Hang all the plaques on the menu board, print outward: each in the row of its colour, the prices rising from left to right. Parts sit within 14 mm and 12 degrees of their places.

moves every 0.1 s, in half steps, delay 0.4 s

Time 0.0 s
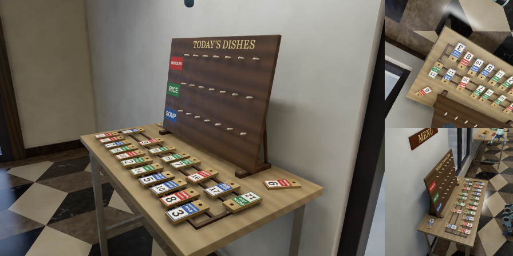C517 R491479365499600500443500582142t500418647i571541647m429541647e408437352

hold
B503501500
B512505500
B524509499
B536514499
B546517499
B554520499
B558522499
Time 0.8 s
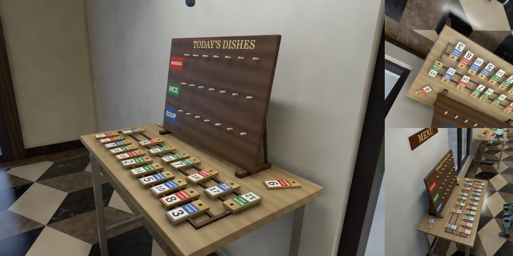C517 R492479367500600500443499582142t500418647i571541647m429541647e409437354

B559523499
B558522499
B555521499
B549519499
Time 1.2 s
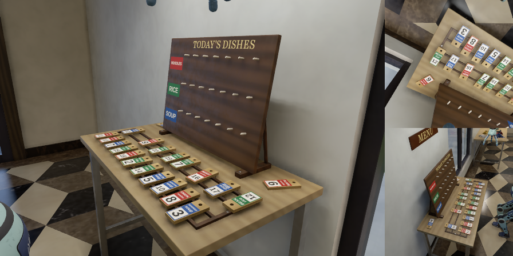C517 R505479386500600500444500583142t500418647i571541647m429541647e420437370

B542516499
B532512499
B520507500
B509503500
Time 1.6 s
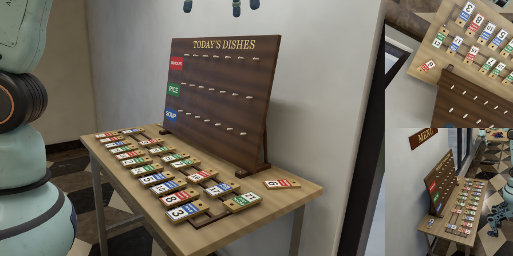C517 R519479405499600500444500583142t500418647i571541647m429541647e436437392

hold
hold
hold
hold
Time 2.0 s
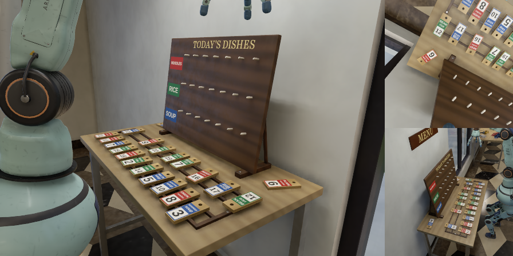C517 R528479419499600500444500583142t500418647i571541647m429541647e445437405

hold
hold
hold
R491518500499504503500t500511500i491495500m509495500
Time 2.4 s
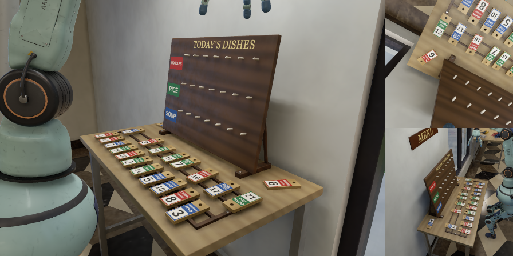C517 R528479418499600500444500583142t500418647i571541647m429541647e445437405

R483540502499508507500t500512500i490494500m510494500
R470568504496512511500t500511500i490495500m510495500
R462592504494518514500t500507499i491495499m509495499
R457606504493524513500t500506500i491495500m509495500
R457610504492526511500t500505500i491494500m509494500
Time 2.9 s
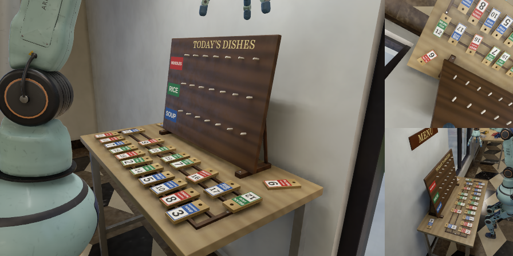C517 R527481418499600500445499584142t500420647i569540647m431540647e444436405

R456608502490528507500t500506500i490494500m510494500
R454612503491530504500t500507500i490494500m510494500
R457610504491532500500t500508500i496498500m504498500
R457612504489536496500t500508500i496498500m504498500
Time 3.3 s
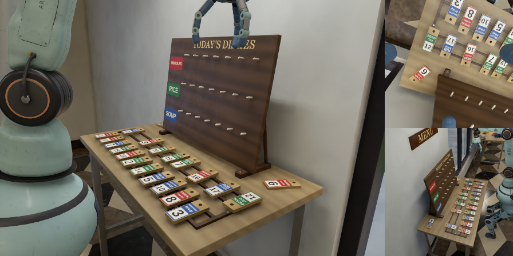C517 R519499418489599497457498590114t500433647i556532647m444532647e441435405

R459610503490538494500t500508500
R457612504491538491500t500499500i495497500m505497500
R457614504492540488500t500508499i483490497m517490497
R459612503494544487500t500499500i499499500m501499500
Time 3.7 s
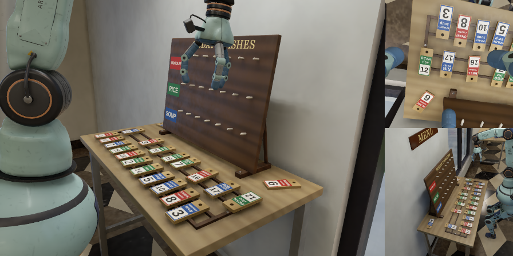C517 R510524419485599493478504597093t500441647i546526647m454526647e439435406

R459614503496548487500t500512499i490494498m510494498
R461612502496550484500t500500501i509505501m492505501
R462610504499550485500t500501500
R463610503504554485500t500496500i508505501m492505501
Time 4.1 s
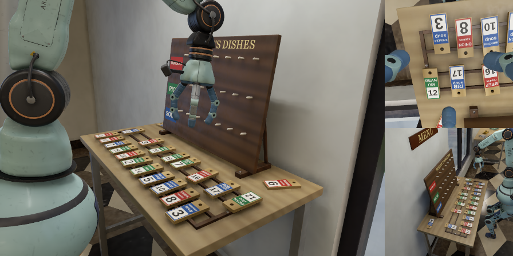C517 R502545419487599489503511599086t500446647i543525647m457525647e440436407

R467608501506558486500
R471602501509558487500t500499500
R480576501508546489500
R489548501505532493500
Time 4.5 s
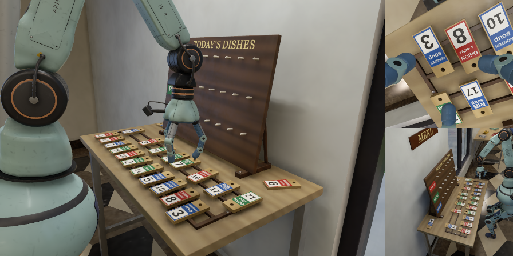C517 R493570420494599489539513591073t500453647i537521646m463521646e449439411

R496522500503516496500
R498508501
hold
hold
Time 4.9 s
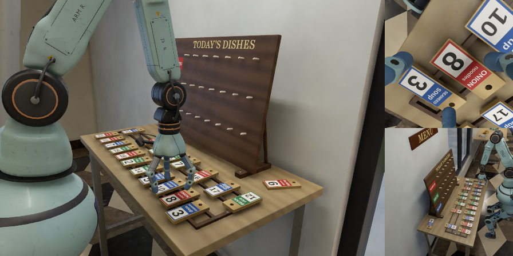C517 R486594420500600494576503565084t500450647i543525647m457525647e464448418

R504520498502500499500t500506500i495497500m505497500
R506540499504500498500t500512500i490494500m510494500
R506540499504502498500t500512500i490494500m510494500
R504532500504504500500t500512500i490494500m510494500
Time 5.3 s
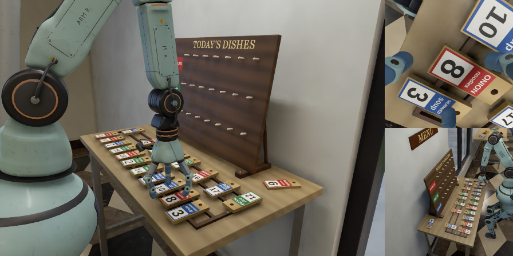C517 R486597420502600495580501559084t500450647i543525647m457525647e467450419

R500520500504504503500t500505500i496498500m504498500
R500510500t500505498i493496498m507496498
R500504500t500505500i496498500m504498500
Rt500501500i498499500m502499500
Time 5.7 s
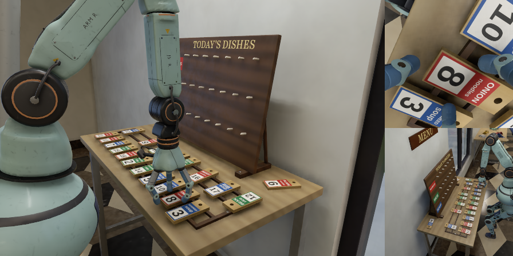C517 R486602420502600497580500559070t500457647i537522647m463522647e474455421

Rt500505499i492496498m508496498
Rt500510496i484491494m516491494
Rt500514495i480489492m520489492
hold
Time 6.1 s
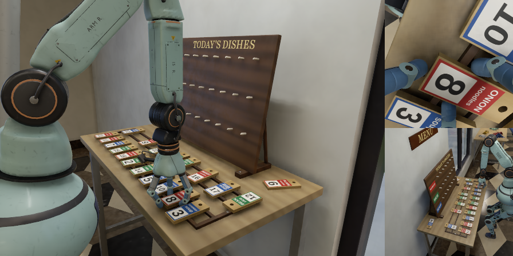C517 R487606420502600498582500558053t500467646i531517646m469517646e477457422

Ri481491493m519491493
Rt500509497i480492493m520493493
R501490502502500499500
R503472505504500496500i480493493
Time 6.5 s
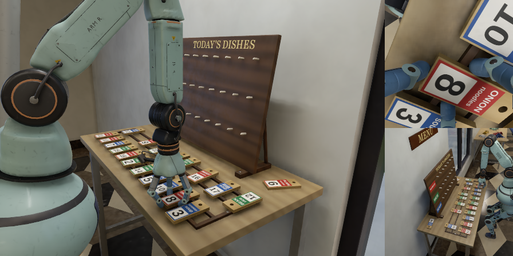C517 R487606420502600498582500558049t500469645i529516646m471515646e477457421

R505456531511496490500m520493493
R510444573519490484500
R510440605524488481500
R506442614526486480500
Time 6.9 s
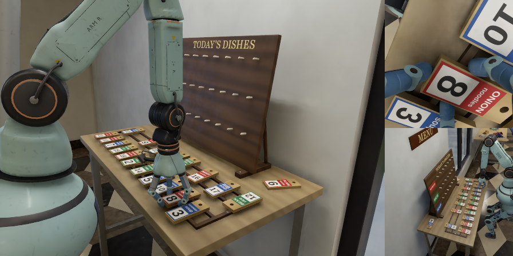C517 R487606421502600498582499558046t500472645i529514646m471514646e476457421

R505442616528486479500
R501442614528488479500i480494493m521494493
R499438614529490478500
R498436613531490478500
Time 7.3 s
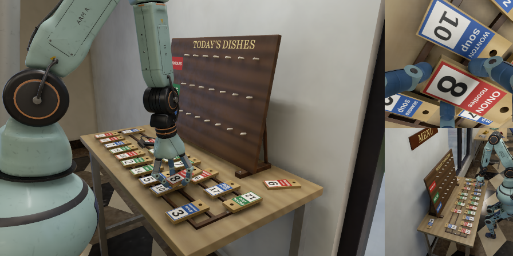C517 R489594434513599510577483561046t500472645i529515646m471514646e463448421

R498434613532492475500
R499434610532496475500
R500434607529498474500i479494493m521495493
R497430609529498472500
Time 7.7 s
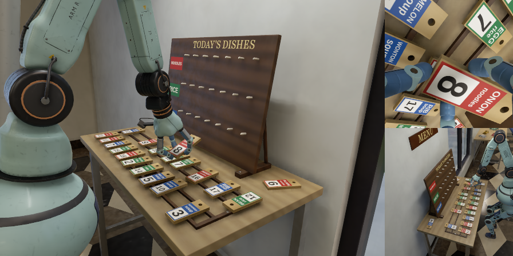C517 R490583456525593528569463562046t500472645i529515646m471515646e452442421

R491428607528500470500
R489426606525502470500i478494492m522494492
R489428602523506470500t500507498
R492426605521508471500
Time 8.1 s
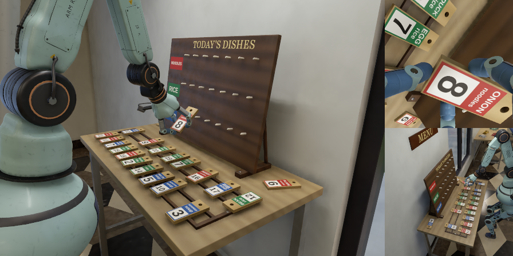C517 R490569481538578549557438554046t500472645i529515646m471515646e445440422

R497428605520512472500i478495493m521495493
R503428608520516472500
R510432609518520473500
R515440605515522477500i478494492
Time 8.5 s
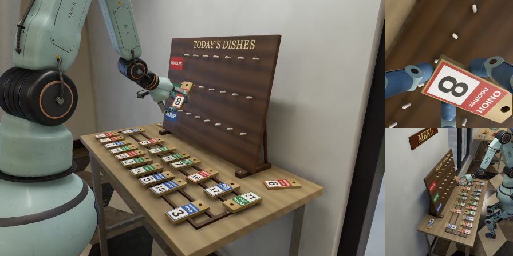C517 R489550507556555562540417538046t500473645i529515646m471516646e441441427

R516454586513520482500t500506498i477494492m522495492
R516474559511516490500
R513488531506508495500i478495492
R508496512503502496500
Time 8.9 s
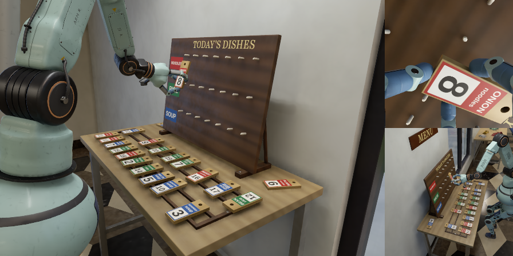C517 R490534531572534560525406523046t500473645i529516646m471516646e438445439

R503498501
hold
Rt500505498
R504502500502500499500
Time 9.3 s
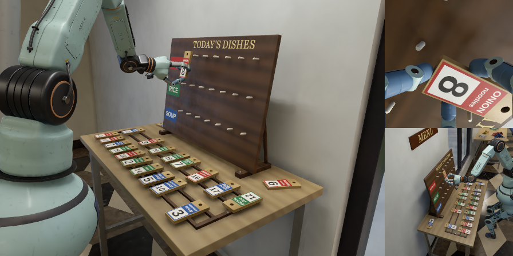C517 R493527544581524553520403514046t500473645i529516646m471516646e437452450

R511504504
R515506508502500499500
R519504511
R522504513i477496492
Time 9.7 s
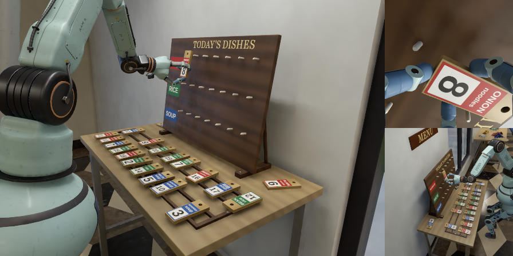C517 R494527545582522553518403513046t500473645i529516646m471516646e437452450

R524504517
R524504517t500504499m522496493
R520504512m522496492
R515502508
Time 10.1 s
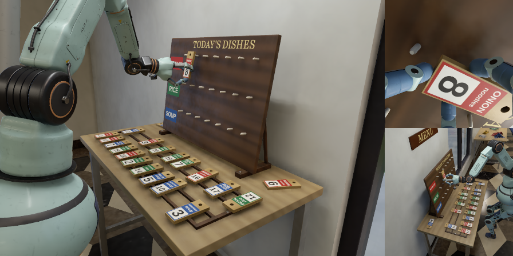C517 R498528546582521553518402512046t500473645i529516646m471516646e438454452

hold
R501500502
hold
hold
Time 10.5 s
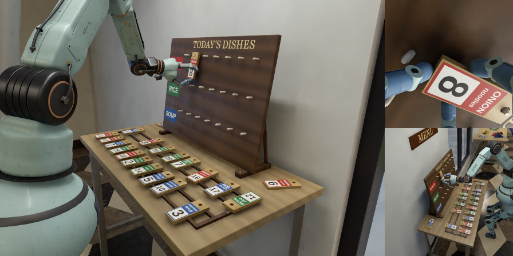C517 R502529550582521553518402512047t500473645i529516646m471516646e441456454

R499500498t500502500i489497497m511497497
Rt500500499i499500500m501500500
R496498497t500498500i502501500m498501500
R494498496t500496500i503502500m497502500
R483496488t500487501i508506500m492506500
R471498479499496503500t500480501i516510500m484510500
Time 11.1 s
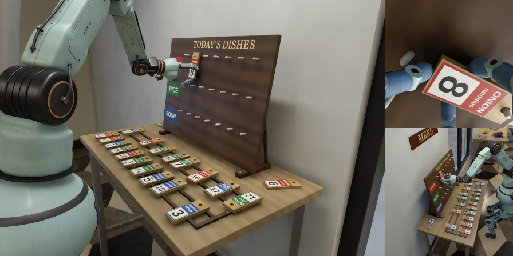C517 R503529550582521553518402512047t500473645i529516646m471516646e441456454

R453506472502484517500t500483501i511507500m489507500
R440520470504472534500
R435536472500468545500m499501500
R438550480495470547500
